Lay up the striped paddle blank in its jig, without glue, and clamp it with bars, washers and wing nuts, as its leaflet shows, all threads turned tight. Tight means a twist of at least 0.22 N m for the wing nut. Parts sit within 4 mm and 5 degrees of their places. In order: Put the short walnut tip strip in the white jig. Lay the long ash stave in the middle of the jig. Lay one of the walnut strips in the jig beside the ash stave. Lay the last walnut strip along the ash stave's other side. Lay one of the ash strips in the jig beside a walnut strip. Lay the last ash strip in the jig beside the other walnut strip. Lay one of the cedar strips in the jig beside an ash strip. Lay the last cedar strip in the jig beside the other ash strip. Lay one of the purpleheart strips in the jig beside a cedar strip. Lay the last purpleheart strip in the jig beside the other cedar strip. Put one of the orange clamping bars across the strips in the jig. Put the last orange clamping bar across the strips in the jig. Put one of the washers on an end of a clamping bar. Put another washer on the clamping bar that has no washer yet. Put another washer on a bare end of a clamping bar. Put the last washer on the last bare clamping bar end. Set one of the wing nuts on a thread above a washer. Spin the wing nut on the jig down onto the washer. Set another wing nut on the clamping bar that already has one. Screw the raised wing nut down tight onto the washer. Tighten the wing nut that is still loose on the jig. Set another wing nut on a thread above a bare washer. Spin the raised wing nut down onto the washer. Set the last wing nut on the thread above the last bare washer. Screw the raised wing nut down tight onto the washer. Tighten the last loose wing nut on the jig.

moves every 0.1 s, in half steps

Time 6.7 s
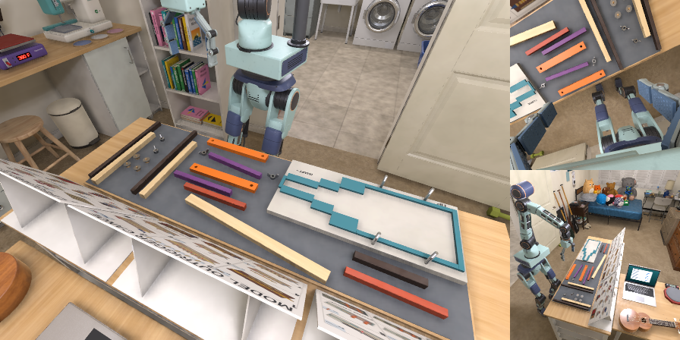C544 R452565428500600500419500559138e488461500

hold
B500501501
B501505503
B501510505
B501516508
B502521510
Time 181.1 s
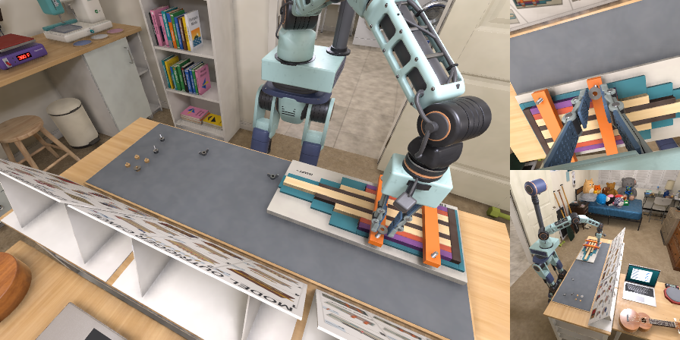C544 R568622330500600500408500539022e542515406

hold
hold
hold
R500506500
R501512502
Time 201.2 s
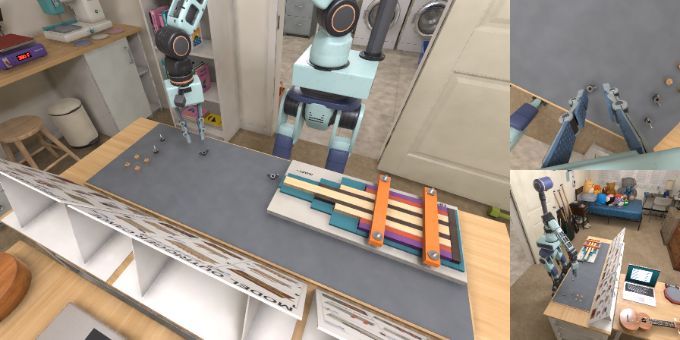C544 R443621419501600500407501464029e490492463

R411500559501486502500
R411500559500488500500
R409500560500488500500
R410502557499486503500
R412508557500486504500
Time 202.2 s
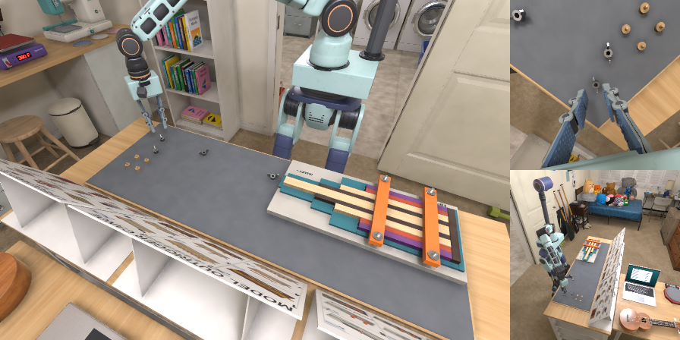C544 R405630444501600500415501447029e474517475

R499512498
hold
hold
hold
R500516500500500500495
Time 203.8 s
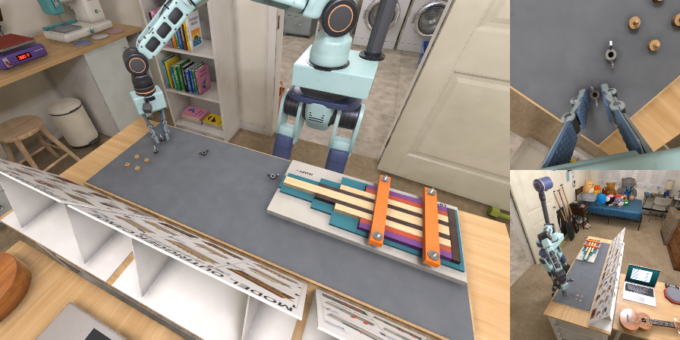C544 R404642444500600501415500447022e472524473

hold
hold
hold
hold
R500496500
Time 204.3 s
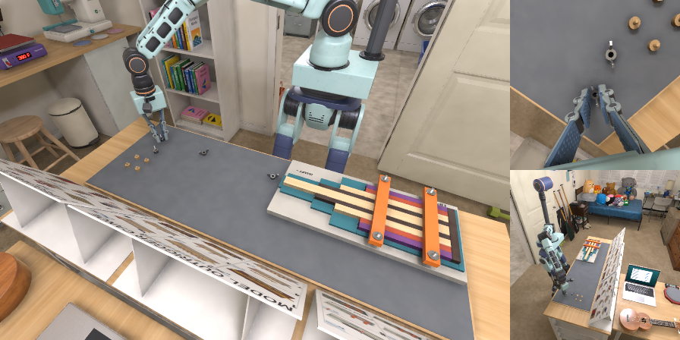C544 R404642444500600501415500447015e472524473

R500476500
R502450499
R514424496e519446513
R529410491
R555420481
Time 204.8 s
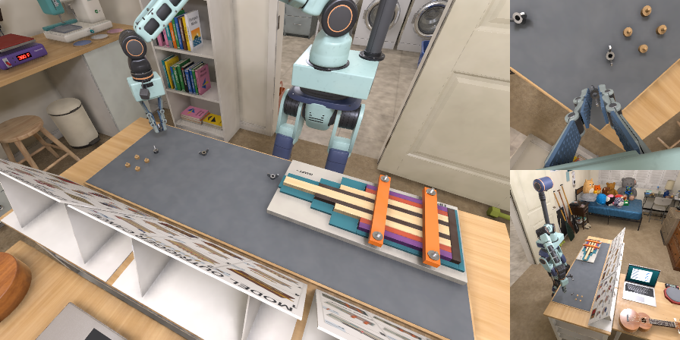C544 R407627443499600500415499447015e476513476

R580446472
R594472465
R600488463
R602498464
R602500464
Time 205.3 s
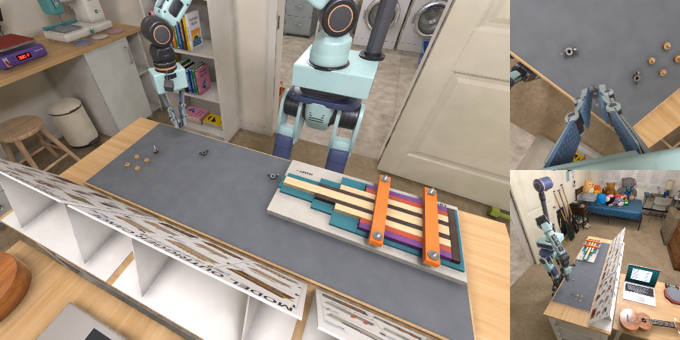C544 R432619434499600501415500447015e488494473

R602500464
R604500463
R602500464
R602500464
R602500464e534472478
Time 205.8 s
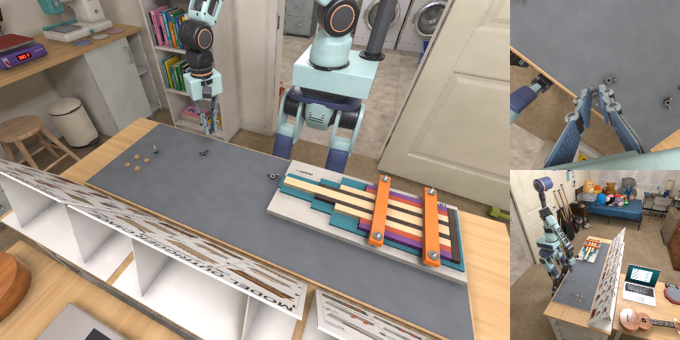C544 R459619424499600501415500447015e499482465

R602500464e536476477
R602500464e538476469
R600500463499500498500
R599500463
R602500464
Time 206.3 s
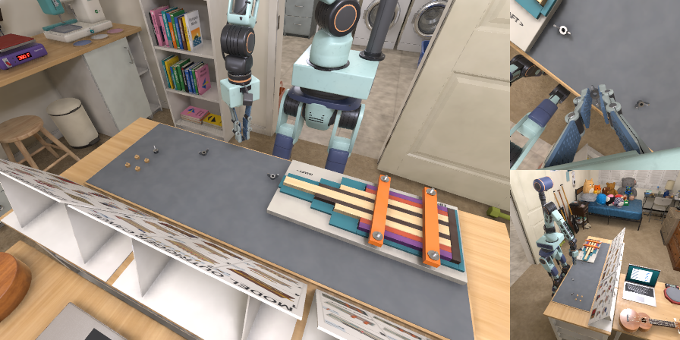C544 R487619414499600500415499447015e510476457

R605500465
R602500464
R602500464
R602500464
R602500464
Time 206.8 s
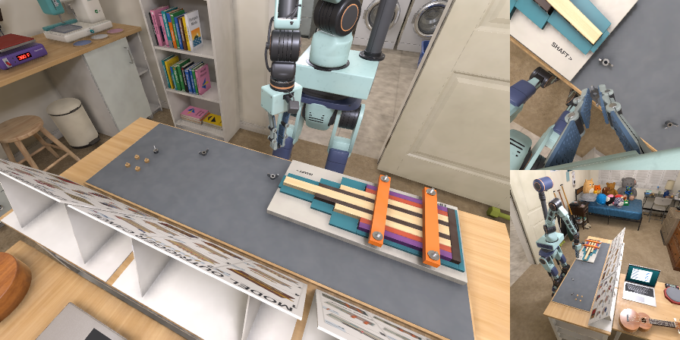C544 R514619404499600500415499447015e523472446

R602500464
R603502465
R602500464
R602500464
R602500464
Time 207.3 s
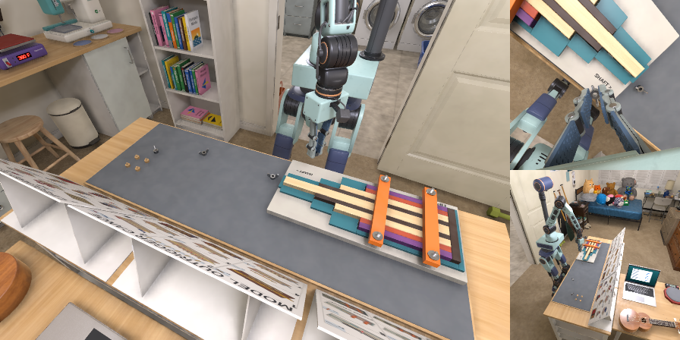C544 R542619394499600500415499447015e536472436

R602500464
R602500464
R600500464e537514465
R600500464
R602502464
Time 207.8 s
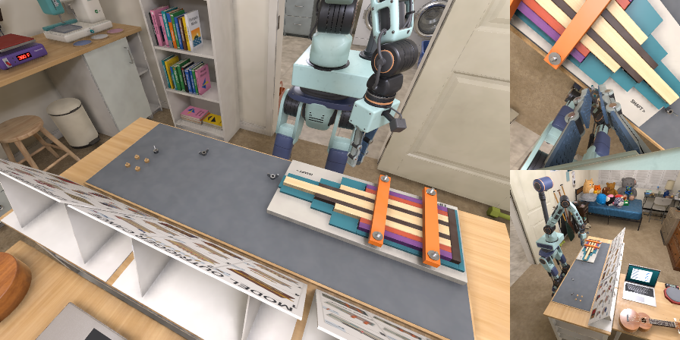C544 R569619384499600500415499447015e548475426

R600502464
R586504471
R567508478
R536514488
R511518495
